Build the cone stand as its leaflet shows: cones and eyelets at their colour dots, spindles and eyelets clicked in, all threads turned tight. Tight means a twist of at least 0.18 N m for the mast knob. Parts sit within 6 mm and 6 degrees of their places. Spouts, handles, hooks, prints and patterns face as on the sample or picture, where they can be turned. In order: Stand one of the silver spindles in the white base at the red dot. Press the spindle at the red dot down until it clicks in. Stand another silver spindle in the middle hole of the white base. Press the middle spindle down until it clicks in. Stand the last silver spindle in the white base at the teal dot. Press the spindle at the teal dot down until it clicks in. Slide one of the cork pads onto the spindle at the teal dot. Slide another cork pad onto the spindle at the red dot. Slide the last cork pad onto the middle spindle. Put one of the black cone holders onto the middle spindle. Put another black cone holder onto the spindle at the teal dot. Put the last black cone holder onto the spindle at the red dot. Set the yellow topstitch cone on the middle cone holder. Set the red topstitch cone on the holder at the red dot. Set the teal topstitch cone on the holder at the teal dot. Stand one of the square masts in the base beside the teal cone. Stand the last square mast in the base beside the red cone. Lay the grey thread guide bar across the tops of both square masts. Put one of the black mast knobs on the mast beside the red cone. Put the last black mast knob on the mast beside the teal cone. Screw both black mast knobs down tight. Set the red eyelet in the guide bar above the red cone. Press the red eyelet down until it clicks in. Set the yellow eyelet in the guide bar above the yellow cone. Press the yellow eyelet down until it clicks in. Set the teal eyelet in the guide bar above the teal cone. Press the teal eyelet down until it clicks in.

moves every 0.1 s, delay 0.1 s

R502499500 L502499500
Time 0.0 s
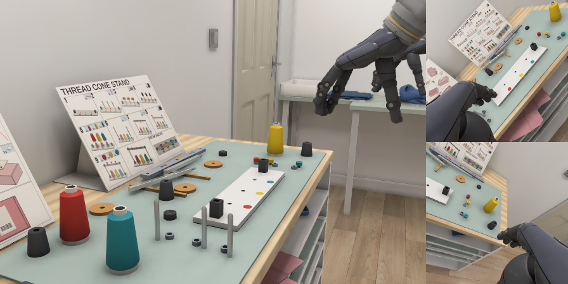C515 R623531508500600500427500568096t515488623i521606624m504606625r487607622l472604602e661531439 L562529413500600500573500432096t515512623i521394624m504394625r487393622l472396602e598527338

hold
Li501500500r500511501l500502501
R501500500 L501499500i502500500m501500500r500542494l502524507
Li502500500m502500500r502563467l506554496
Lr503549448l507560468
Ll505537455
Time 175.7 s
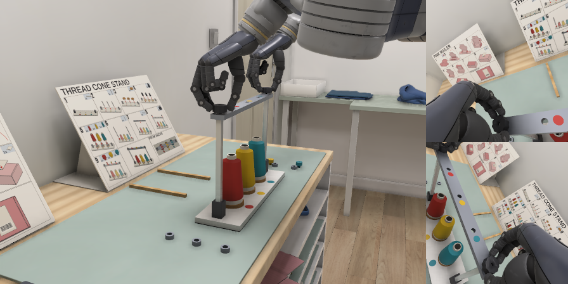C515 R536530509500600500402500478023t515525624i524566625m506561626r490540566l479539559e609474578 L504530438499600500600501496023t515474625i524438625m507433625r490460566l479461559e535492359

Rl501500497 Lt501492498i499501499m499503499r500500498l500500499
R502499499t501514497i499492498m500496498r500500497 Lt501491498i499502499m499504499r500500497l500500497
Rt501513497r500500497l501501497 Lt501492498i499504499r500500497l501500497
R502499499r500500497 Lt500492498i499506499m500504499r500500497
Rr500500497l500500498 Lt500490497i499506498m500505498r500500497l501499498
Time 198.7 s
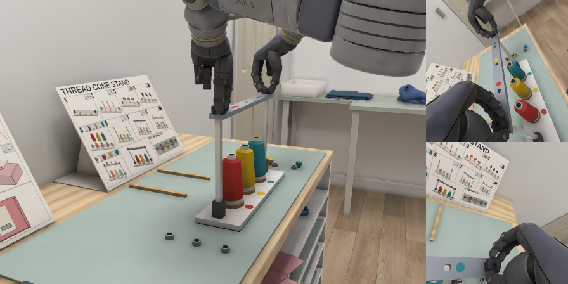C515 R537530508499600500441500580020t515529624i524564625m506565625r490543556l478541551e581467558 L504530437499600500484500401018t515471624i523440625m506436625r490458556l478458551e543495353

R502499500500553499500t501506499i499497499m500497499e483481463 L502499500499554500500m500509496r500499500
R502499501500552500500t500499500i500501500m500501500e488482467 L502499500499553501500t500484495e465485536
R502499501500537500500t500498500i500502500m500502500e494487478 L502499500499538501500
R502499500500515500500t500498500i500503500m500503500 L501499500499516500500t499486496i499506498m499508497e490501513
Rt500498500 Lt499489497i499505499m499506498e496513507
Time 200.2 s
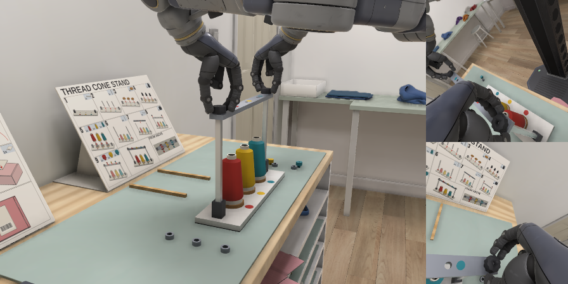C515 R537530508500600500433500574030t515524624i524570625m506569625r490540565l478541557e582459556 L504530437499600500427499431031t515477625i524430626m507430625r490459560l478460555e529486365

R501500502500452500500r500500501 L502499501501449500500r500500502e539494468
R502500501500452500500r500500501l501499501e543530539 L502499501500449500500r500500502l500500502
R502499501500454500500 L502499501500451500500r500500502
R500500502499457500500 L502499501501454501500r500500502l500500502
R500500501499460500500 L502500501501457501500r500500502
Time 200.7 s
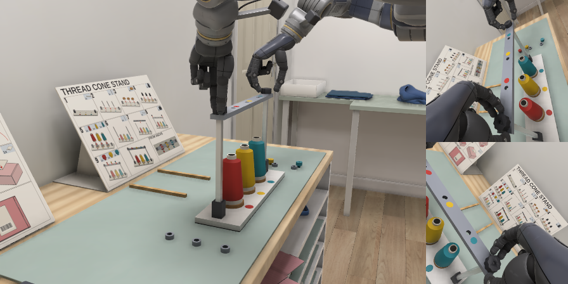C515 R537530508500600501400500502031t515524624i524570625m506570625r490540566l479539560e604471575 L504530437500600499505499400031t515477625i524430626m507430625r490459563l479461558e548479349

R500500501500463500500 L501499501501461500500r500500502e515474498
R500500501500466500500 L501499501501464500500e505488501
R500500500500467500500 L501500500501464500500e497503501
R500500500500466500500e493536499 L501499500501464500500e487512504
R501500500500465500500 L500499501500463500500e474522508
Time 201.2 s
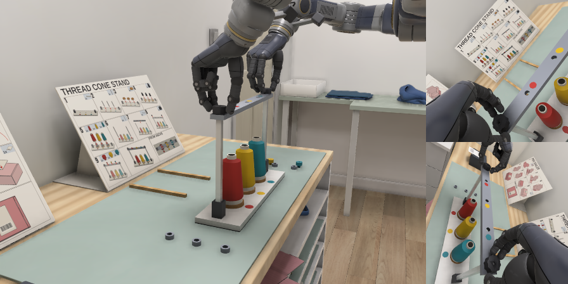C515 R537530509500600500426501433031t515524624i524570625m506570625r490540566l479539559e612483580 L504530437499600500576500435031t515476625i524430626m507430625r490459565l478462560e555470347

R501500500500462500500 L499499501500460500500e462527517
R500500500500457501500 L500500500500454500500e453516527
R501500499500459501500 L500500500500450500500
R501500500500470500500 L500499501500448500500
R501499500500481500500t500504500i500495500m500495500 L500498501500454500500e459491547
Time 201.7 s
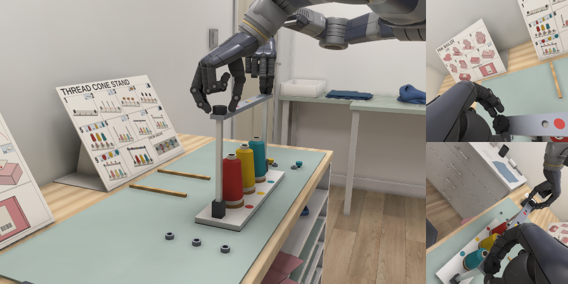C515 R537530508500600500488500401031t515524624i524570625m506570625r490540566l479539559e601495575 L504530438499600501599500513031t515476625i524430626m507430625r490459565l478462560e536478359

R502499500501491500500 L502499500499468500500
R502499500501497500500i500495500m500495500 L502499499499481500500t500494500i500507500m500506500
Rt500500501i500495500m500495500 L502499499499490499500
Rt500498500i500497500m501500500 Lt500494500i500507500m500506500
Rt500506498m500498499r500500499 Lt500499499i499507499m500501499
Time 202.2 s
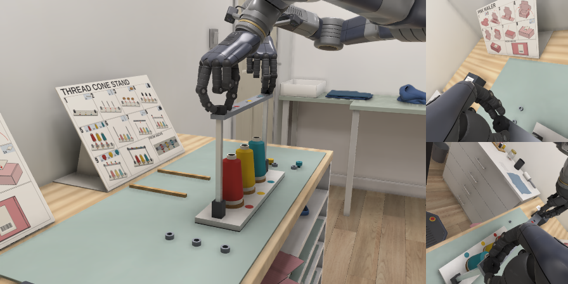C515 R537530508500600500501500400023t515526625i524564626m506564626r490540566l479539559e596496573 L504530438499600500584500554023t515473625i524436626m507434626r490459565l479462560e523476374

R501500500t501514496i499497498m500496498r500500497l500500498 L501500500500500500500t500492498i499504499m499504499
Rt501518495i499494498m499493497 Lt501485496i499506498m499506498r500500498l501499498
Ri499493498r500500497l501500497 Lt501484496r500500497
Ri499492498m500492497r500500497 Li499506498m500506498r500500497l501499497
R502500500500505501500r500500497l501501498 L501500500500505500500t501487497r500500497
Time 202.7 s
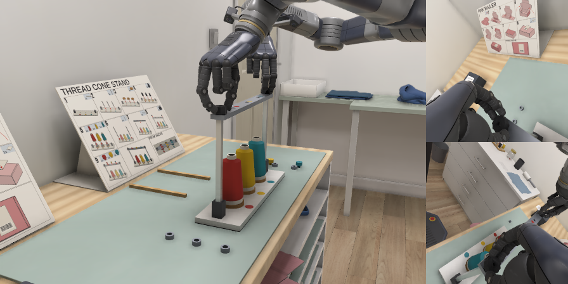C515 R537530508500600500501500400020t515529624i524564625m506564625r490540562l479539557e596496573 L504530438499600500584500554021t515472624i524438626m506435626r490459563l479461558e523476375

R502500500500523501500r500500497l500500498 L501500501500525500500r500500497l500500498e516498478
R502499500500541500500r500500497l500500498 L501500501500544500500r500500497l500500498
R503499500500548500500e531488515 L502500499500551500500t502485496i499507498m500507497r500500497l500500498e544510451
R502500499500548500500t502515496r500501498l500501498 L502500499500551500500t502482495i498508498m500508497l500499498e548512455
R501500499500544500500 L502500500500548501500t502481494i498508497r500499497l500499498e548497464
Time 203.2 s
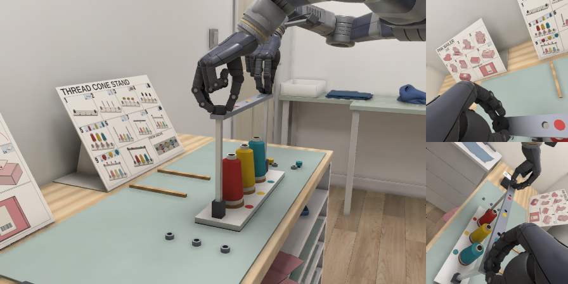C515 R537530509500600501451501413020t515529624i524563625m507564625r491540559l479539554e607494578 L504530438500600500600500503021t515472625i524438626m506436625r490459559l479460554e535478360

R501500500500541500500 L501500500501544501500i498509497l500499498e541493476
R501500500499539500500t503516496r499501499l500501499e498483499 L501500499501541500500l500499498e532499482
R501499500499537500500 L501499499501540500500t501482495r499499499
R501499499500537500500 L500499499500539501500
R501500499500538500500r500501499l500501499 L500500499500540501500
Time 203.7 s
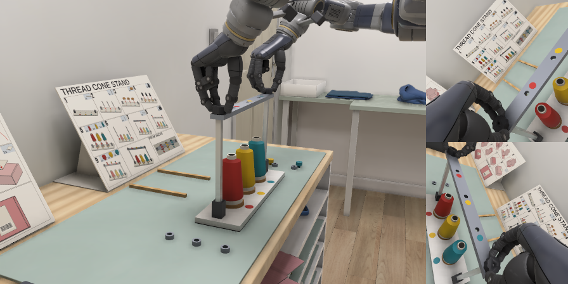C515 R537530508500600500404500471020t515529624i524563625m507564625r490541557l478541552e610482579 L504530438500600500570500428020t515472624i524438626m506435625r490458556l478459551e553479346

R501500499500540500500 L501500499500542500500t500485496i499507498m500507497r500499499
R501500500500543500500e459483475 L502500499500545500500t501482495i499509498m500508497e477524511
R501500500500547500500 L501500499500550500500i499509497
R501500500500550500500e454489462 L501500499500553501500e463510525
R501500499500551499500e460477456 L501500500500554501500
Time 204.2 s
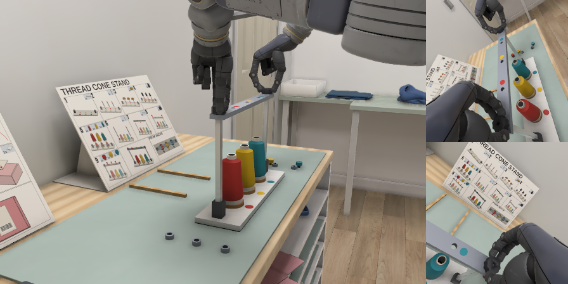C515 R537530508500600500412500548020t515529624i524563625m507564625r490542556l478542551e590473569 L504530437500600500494500400020t515472624i524438626m507435625r490457556l478459551e545493351

R502500499500551499500e469468454 L501499499499554501500
R502500500500551500500e477474459 L501499499499554501500e461492538
R502499500500544500500e483485467 L501499500499547501500e469484534
R502499500500525500500 L501499501499526500500e483492520
L501499501499508501500t501485496i498506498m499507497e493508510
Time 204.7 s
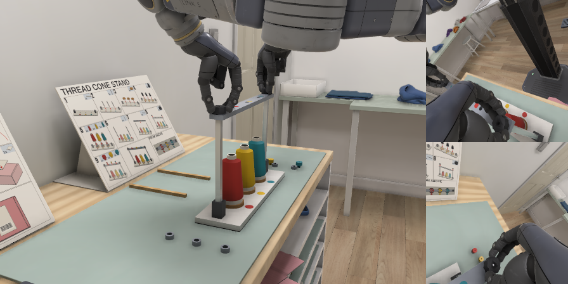C515 R537530508500600500489500599020t515529624i524563625m507564625r490542556l478542551e574461548 L504530437500600501411500454020t515472624i524438625m507435625r490457556l478459551e527490368

R502499500500504500500t502512497i499495499m499494498r500501500 L502499500499505501500t500490498i499504499m499505499
R501500500500521500500t500504499i500498499m500498499e495493487 L502500500499522501500t500497499i500502499m500502499e488494518
R501500500500537500500t500499500i500501500m500501500r500499500e495485478 L500500500499539500500t500501500i501500500m501499500e482473526
R501499500500527500500t500498500i500502500m500502500r500499500 L499499501500529500500t500502500i500498500m501498500e486473522
R501499501499506500500t500497500i500503500m500503500e500496496 L499499502500507500500t500502500i500497500m500497500
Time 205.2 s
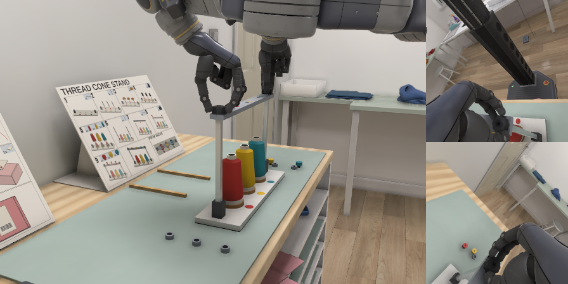C515 R537530508500600501527499596023t515527624i524565625m507566625r490542556l478542551e572458541 L503530437499600500400500492023t515474625i525437626m507434626r490457556l478459551e521487377

R503499501499480500500t500497500i500503500m500503500e505497508 L502499501500480500500t500504500i500496500m500496500
R503499500500460500500t500498500i500503500r500500501l500500501e509501518 L503499500500459501500t500502500i500495500r500502504l500500503
R503500500500452500500r500499504l501498503e513505526 L503499499500450500500i499496500r500501503l500501503
R502500501500451500500i499502500m500501500l500499503e517507532 L503499500501448500500i499498500r500502506l501502506
R501500502500451500500r500499506l501498505 L502499501501448500500r500501504
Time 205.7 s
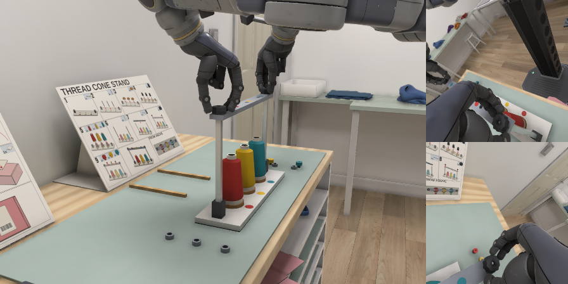C515 R537530508500600500480500598029t515524624i524568625m507569625r490541558l478541552e576458547 L503530437499600500415499447031t515477625i524431626m507430626r490459558l478459553e527485368

R501500502500451500500e528514540 L502499502501449500500l500500503e537498467
R502499501500451501500r500500504l501499504 L501499502501449500500r500500502l500500502
R502499501499451500500r500500502l500500502 L502499501501449500500r500500502e538482476
R502500501500453500500r500500502l500500502e542528539 L502499500500451500500r500500502
R501500501500455500500 L502499500500453500500r500500502l501500501
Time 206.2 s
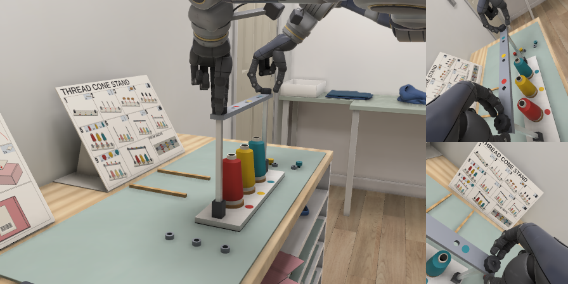C515 R537530508501600500406501534030t515524624i523570625m507570625r490540565l479539558e594464567 L504530437500600500506500400031t515477625i524430626m507430626r490460564l478461559e547481350

R500500502500459500500 L502500502501457501500r500500502e519471497
R500500502499463501500 L502500502501462501500e509486499
R500500500499465500500 L501499501501464500500e499498501
R500499500500466500500 L500499500501464500500e490508503
R500500500500465500500 L500499500501464500500e480519506
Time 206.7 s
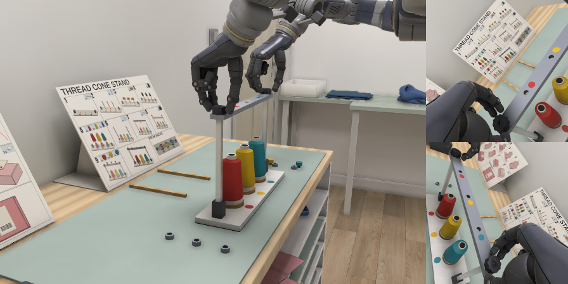C515 R537530508500600500405500468030t515524624i523570625m507570625r490540566l479539559e611476579 L504530437499600500568500427031t515477625i524430626m507430626r490460566l479461559e555470347

R500500501500464500500e497534501 L500499500500462500500e468528511
R501500501500459500500e487544496 L500500500500457500500e457521523
R501500500500454500500 L500500501500452500500
R501500500500452501500 L499499501500450500500
R501500500500453501500 L500499500500451500500
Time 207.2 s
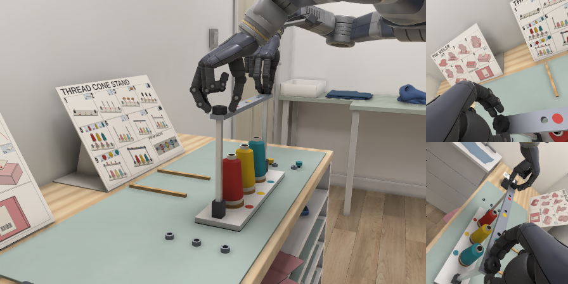C515 R537530508501600500460500408030t515524624i523570625m507570625r490540566l479539559e607494578 L504530438499600501600501505031t515477625i524430626m507430626r490460566l479461559e538478357

R501500499500463501500e471501485 L501499500499462500500e467494539
R501499498501476501500t500503500i500496500m500495500 L502499499499475499500t500495500i500505500m500505500
R502499499501487500500t500504500i500495500 L502499499499487499500t500494500i500506500m500506500
Rt500504500i500495500m500494500 L502500500500495499500t500494500i500506500m500506500
R502500500500499500500t500504500i500495500m500494500 L502500500t500499500i500506500m500501500
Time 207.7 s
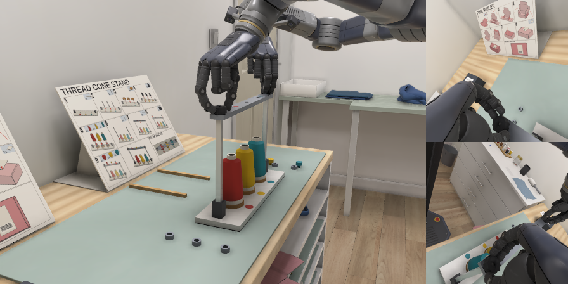C515 R537530508500600500509500400025t515526624i523567625m507566626r490540566l479539559e595496572 L503530438499600500585501553024t515473625i524434626m507434626r490460566l479461559e524476374

Rt501500500i500499500m500499500 Li500506499
Rt501507498i500497499m500498498r500500499l500500499 L501500500499500500500
Rt501514496i499495498m499495497r500500497l500500497 Lt501491498i499502499m499505498r500500499
Rt501518495i499492498m499492497 Lt501484495i499504498m499508497r500500497l500500497
R501499500500504500500t501518495i499491497m499492497r500500497l501501497 L501499500500504500500t501483495i499505498
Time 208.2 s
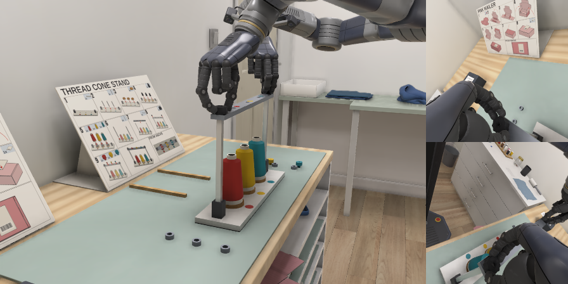C515 R537530508500600500510500401020t515528624i524564625m506564625r490540564l479539557e594496572 L504530438500600500584500554020t515472625i524439625m506435626r490460565l479461559e523476375

R501499500501522500500t502519494i499490497m500491496r500500497 L501499500500522500500t501484495i499507498m500508497r500500497
R501499500501541501500t502520494i498489497m500490496r500500497l501501498e531497517 L501499500500542500500t501484496m500509497r500500497l501499498e531502460
R503499500500549501500i498489497r500500497l500500498 L502499500500550500500t501483495i498508498m500510497l501499498
R503499500499549501500l500500498e531483515 L503499500501551501500t501480494i498510497m500511496r500500497l501499498e548513455
R501499500499545500500t503521493r500501497l500500498 L502499500501547501500t501478493l500500498e548499464
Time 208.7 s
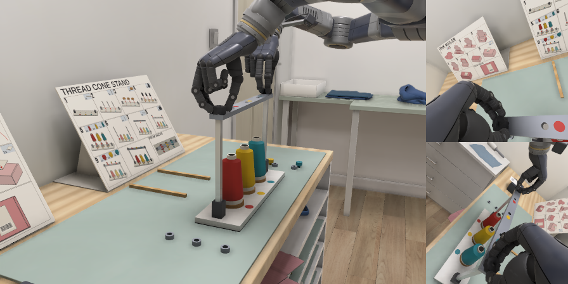C515 R537530508500600501451500413019t514529624i524564625m506563625r490540559l479540554e605495577 L504530438500600499600500496018t516471624i524439625m506436626r490460561l479460555e534478360

R500499500500541500500 L501500500500542500500r500499497l500500498e541480476
R501500500500539500500e503479501 L501500500500540500500l500500498e533480484
R502499501499537500500r499501499l500501499 L501499499501538501500e523498489
R502499500500536500500e487486495 L501499499501537500500t500478493r500499498l500499498
R501499499500537500500 L501499499501538500500
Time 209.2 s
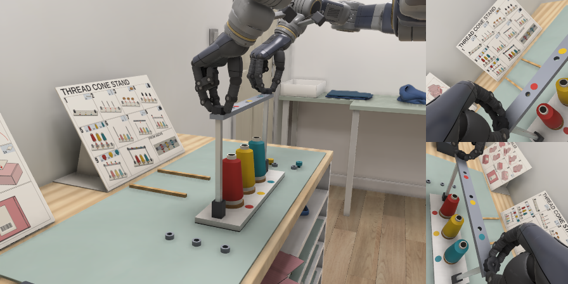C515 R537530509500600500405500469019t514529624i524564625m506563625r490541557l479541552e611482580 L504530438499600499568500427018t516471624i524439625m507436626r490459557l479459552e553474347

R500499499500540500500r500502499e469483485 L501499499500541500500
R501500500500543500500 L501499499500544501500m499511495r499498499
R501500500500547500500e455482470 L501499500500548501500
R501499500500551500500 L502499500499551500500
R502500499500552499500e456480457 L502499499499553500500e462507529
